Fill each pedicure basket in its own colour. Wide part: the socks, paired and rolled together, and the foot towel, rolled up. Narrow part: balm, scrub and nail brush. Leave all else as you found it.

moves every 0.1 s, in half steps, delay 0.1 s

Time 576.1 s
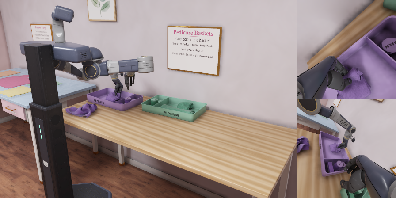C519 R459634718497599517483483597028t515525625i521568625m504569625r487569621l472571609e493573612 L429675800474590466440457433003t515466625i517449626m503449626r487452622l472451609e376616741

hold
hold
hold
L497498499501500497500
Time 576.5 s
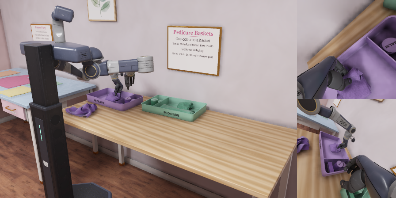C519 R459634718497599517483483597028t515525625i521568625m504569625r487569621l472571609e493573612 L429675800474590466440457433003t515466625i517449626m503449626r487452622l472451609e376616741

L497498499503500497500
L497500499505500494500
L498500501506500494500
L498498501506500494500
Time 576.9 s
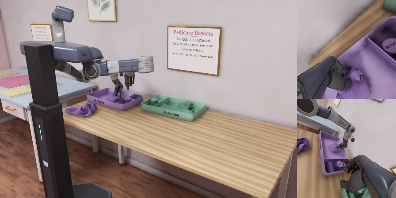C519 R459634718497599517483483597028t515525625i521568625m504569625r487569621l472571609e493573612 L429675801476592468439460432003t515466625i517449626m503449626r487452622l472451609e375618740

L500498500506500494500
L500498500506500494500
L500498500506500494500
L498500501506500494500
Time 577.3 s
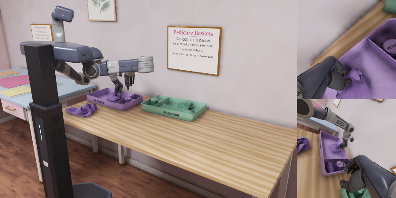C519 R459634718497599517483483597028t515525625i521568625m504569625r487569621l472571609e493573612 L430675802481594473437467430003t515466625i517448626m503449626r487452622l472451609e374623737

L498500501506500494500
L498500501506498494500
L500498500505498494500
L500500500503500497500
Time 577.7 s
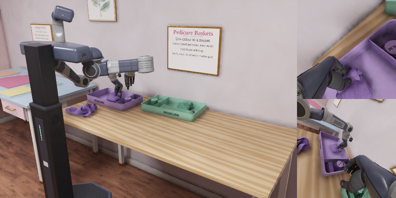C519 R459634718497599517483483597028t515525625i521568625m504569625r487569621l472571609e493573612 L430676802485596478436474428003t515466625i517448626m503449626r487452622l472451609e372627735

L500500500503500497500
hold
L497498499
hold
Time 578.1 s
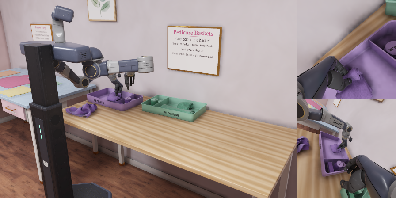C519 R459634718497599517483483597028t515525625i521568625m504569625r487569621l472571609e493573612 L430676802487597479435476428003t515466625i517448626m503449626r487452622l472451609e371628734

hold
L498498501t503473490
L498496501500502500500t502481493i503510496m501502498r500496500l499496500
Lt501494497i503497499m501493499r500492500l499490501
Lt500504500i502492499m501488500r500485500l500484500
Lt499507499i501487499m501488499r501489500
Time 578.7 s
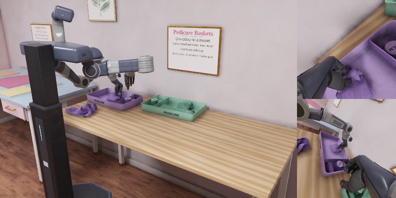C519 R459634718497599517483483597028t515525625i521568625m504569625r487569621l472571609e493573612 L430675803486597479435476428004t516466625i520447626m503446626r487448622l472447609e372628735

Lt499508500i501487499m500490500r501491500l501493499
Li501492500m500494500r501495500l500495500
Lt500501500i500498500m500496500r500497500l500497500
Li500502500
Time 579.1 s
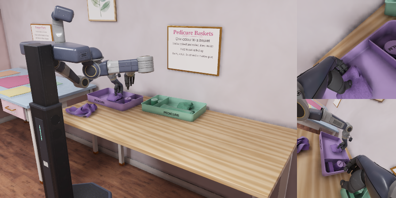C519 R459634718497599517483483597028t515525625i521568625m504569625r487569621l472571609e493573612 L430675803486597479435476428024t515472624i521433625m504434625r488436622l472435609e371628735

Lt501495500i499500500m500499500r500503500l500502500
Lt501490499i500501500m500502500l500503500
Lt501485497i500504499m500504500
Lt501486496i500506499m500504499
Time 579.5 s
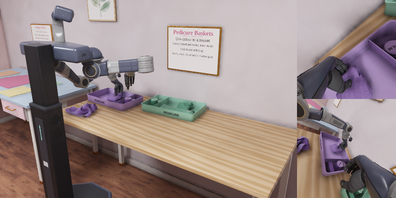C519 R459634718497599517483483597028t515525625i521568625m504569625r487569621l472571609e493573612 L430675803487597480435476428020t515469624i521433625m504434625r488437622l472434609e371628735

Lt500494498i500504499r500502500l500502500
L500492500502500499500t500501500i500501500m500501500l500503500
L501482502t500504501i500499500r500502500
L501472504505500496500t500504502i500498501
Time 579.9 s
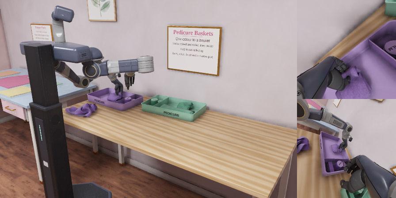C519 R459634718497599517483483597028t515525625i521568625m504569625r487569621l472571609e493573612 L431675803487597480435476428008t516460622i521437624m504437624r488439622l472437609e372628735

L501462504508498493500t500504502
L497460499510498491500
L494464494510500491500r500501500l500501500
L493468490510500491500t500505500i500502500m500499500r500499500l500499500
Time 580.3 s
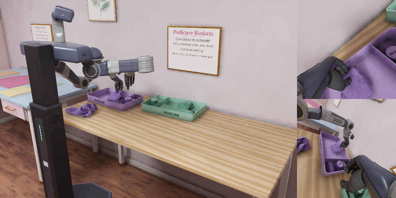C519 R459634718497599517483483597028t515525625i521568625m504569625r487569621l472571609e493573612 L431668804491598485435483426013t515465624i521435625m504438625r488440622l472438609e371629733

L490468488510500491500t500507500i500499500m500497500r500494500l500494500
L490470488510500491500i500499500
L491484492
hold
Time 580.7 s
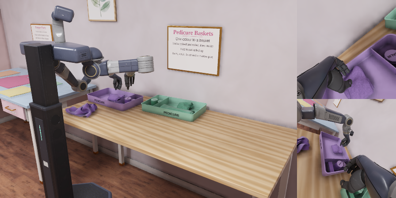C519 R459634718497599517483483597028t515525625i521568625m504569625r487569621l472571609e493573612 L430661802498600493434493425021t515471624i521435625m504435625r488436622l472434609e368634729

L497500499500500500500
hold
hold
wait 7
R492504502498504501500t500497500i500503500m500503500r500503500l500503500 L490488488501502497500t500504500i500496500m500496500r500496500l500495500
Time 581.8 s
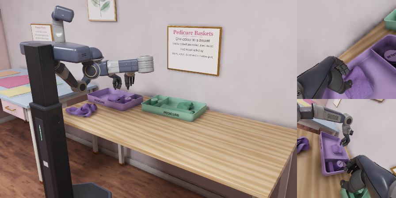C519 R459634718497599517483483597028t515525625i521568625m504569625r487569621l472571609e493573612 L430661802499600494434494425022t515472624i521435625m504435625r488434622l472432609e368635729

R485508505498510501500t500496500i500504500m500504500r500504500l500504500 L484478476503502497500t500507500i500493500m500493500r500493500l500493500
R476512510496516501500 L473470462505504496500
R471516514494520502500 L468466452505506494500
R471518514494520502500 L464472446
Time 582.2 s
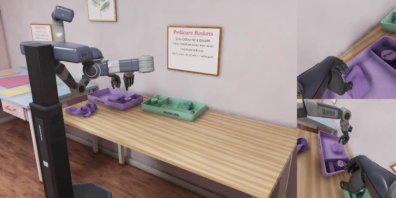C519 R456636719498599515490485598035t515522625i521572625m504572625r487573621l472574609e494573616 L427657797500600496432497426034t515477624i521429625m504429625r488428622l472426609e365639726

R471518514494522502500e504524547 L461480443501504497500
R471518515494522502500 L460488439e475526466
R471518515494522502500 L458492440
R471518514494522502500 L460494439498502501500
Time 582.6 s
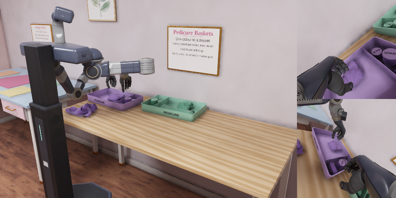C519 R450640722498599511506489599036t515521625i521572625m504573625r487573621l472575609e494578626 L419652785503600498430501428036t515479624i521428625m504428625r488427622l472426609e360646718

R471520514494522502500 L459498437
R471518515494522502500 L460496439498502501500
R471520514494522502500 L458496440
R471520514494522502500 L458496440500502500500
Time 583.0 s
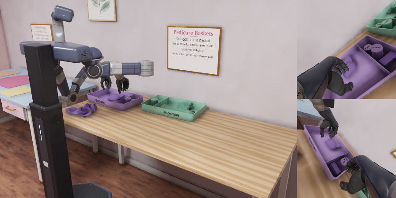C519 R445644725498600507523494597036t515521625i521572625m504573625r487573621l472575609e493584638 L410651772503600498430501429036t515479624i521428625m504428625r488427622l472426609e353650710

R473518513494520500500 L460494441
R475514512496518499500 L465494448498502501500
R478512509496516501500 L469496455
R483510507496512501500 L477498467
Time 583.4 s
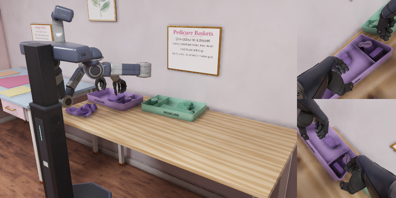C519 R439648728498600503537498593036t515521625i521572625m504573625r487573621l472575609e490589650 L402650760503600498429501430036t515479624i521428625m504428625r488427622l472426609e347653701

R489508504498508501500 L484498476501502502500
L491498486
R497500499
hold
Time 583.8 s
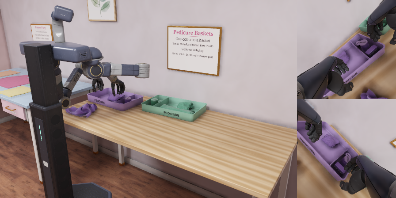C519 R436650729497600502543500590036t515521625i521572625m504573625r487573621l472575609e488591654 L399650754502600498428500430036t515479624i521428625m504428625r488427622l472426609e344654698

hold
hold
B493503500
B482509500
B470516500
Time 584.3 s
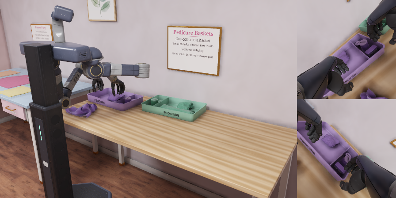C519 R436650730497600502543500590036t515521625i521572625m504573625r487573621l472575609e487591654 L399650754502600498428500431036t515479624i521428625m504428625r488427622l472426609e343654697

B460521500
L489498497499500498500 B452525499
B447528499
B446529500
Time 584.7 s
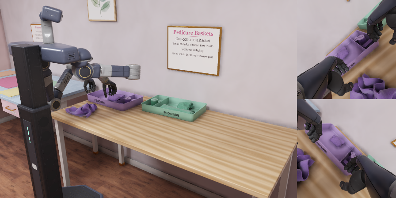C519 R419650721497600502543500590036t515521625i521572625m504573625r487573621l472575609e470591646 L381650746502600498428500431036t515479624i521428625m504428625r488427622l472426609e326654689

B449527500
B454524500
B461520500
B471515500
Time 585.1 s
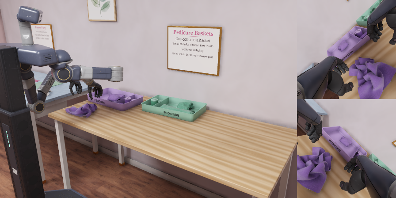C519 R395650710497600502543499590036t515521625i521572625m504573625r487573621l472575609e447591635 L358650735503600497428500431036t515479624i521428625m504428625r488427622l472426609e303654679

B483509499
hold
hold
hold
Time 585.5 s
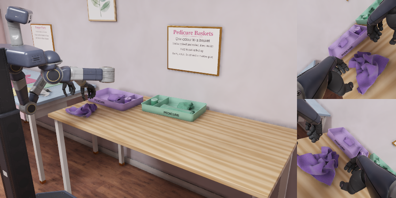C519 R387650706497600502544499590036t515521625i521572625m504573625r487573621l472575609e438591631 L349650731503600498428500431036t515479624i521428625m504428625r488427622l472426609e295654675

hold
R494496495
Re501492502
hold
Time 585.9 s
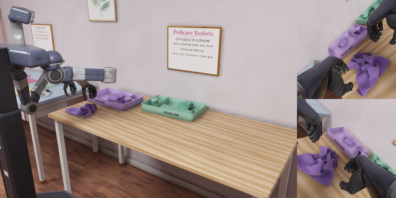C519 R388650707497600502544500590036t515521625i521572625m504573625r487573621l472575609e439591631 L350650731502600497428500431036t515479624i521428625m504428625r488427622l472426609e295654675

hold
hold
hold
R496510499502498499500t500503500r500497500l500498500 L496510493503498497500t500499500m500499500r500501500l501501500
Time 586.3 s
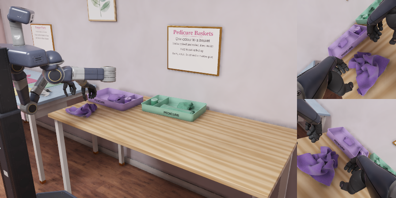C519 R388650707497600502544500590036t515521625i521572625m504573625r487573621l472575609e439590631 L350650731502600497428500431036t515479624i521428625m504428625r488427622l472426609e295654675

R492522502502496499500t501508499i500498500m500498500 L493522490505498494500t500494499i500503499m500501500
R490536503502492499500t500502500m500497500 L489534485506496494500t500498500i500501500m500500501
R489544506504490499500t500505499m500498500 L488544483510494491500t500493499i500504500m500502500
R490550507506490498500t500498500i500499500m500499500e492526502 L490550480512494490500t501488497i500506499m500503499
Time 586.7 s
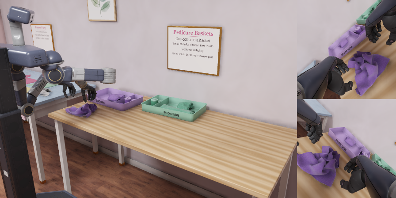C519 R387655707497600503541499591030t515526624i521571625m504571625r487570621l472573609e438593632 L349655730506600500429504429032t515475624i521429625m504428625r488428622l473426609e289655668

R490550507506490498500t500498500e493520504 L490550480512494490500t500503501i500499500m500501500
R490550507504492499500e492526502 L488550481510494491500
R492550507502492499500e490532501 L488550483508496491500
R493552504502494499500e490532501 L492550488508496493500
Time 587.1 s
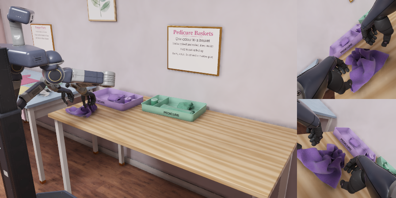C519 R385666709498600506534495594030t515525624i521570625m504570625r487570621l472573609e437599632 L347666726512599509433515427029t515474624i521430625m504429625r488428622l473427609e275653653

R495550504e489530504 L493550492508498493500t500501500
R497544503502500499500e489526504 L493546492506498494500
R497536503 L494538494
R496528501502498499500 L496528495503498497500
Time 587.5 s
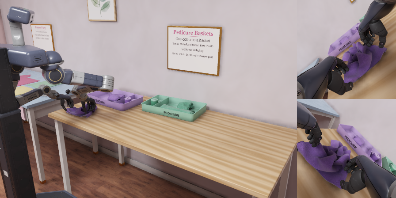C519 R384677711498600506531495595031t515524624i521570625m504570625r487570621l472573609e434605633 L346676725517598514435522427034t515478624i521429625m504429625r488428622l473427609e267650644

R497520499 L497520497
R500510500 L497510497
hold
L499500498
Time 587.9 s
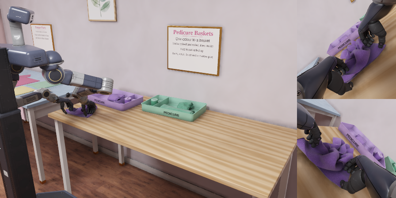C519 R384681711498600507531494595031t515524624i521570625m504570625r487570621l472573609e433608632 L345681724518597516436524427034t515478624i521429625m504429625r488428622l473427609e266648641

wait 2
Ri500500501
R499500498
R499502498 L500500500
R499506498 L500502500
R499506498i501500500m501500500 L500504500
R499508498 L500504500
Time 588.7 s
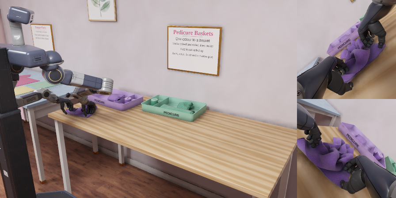C519 R384682711498600507531494595031t515524624i521570626m504570625r487570621l472573609e433608632 L345681724518597516436524427034t515478624i521429625m504429625r488428622l473427609e266648642

L500504500
L500506500
Ri500500499
hold
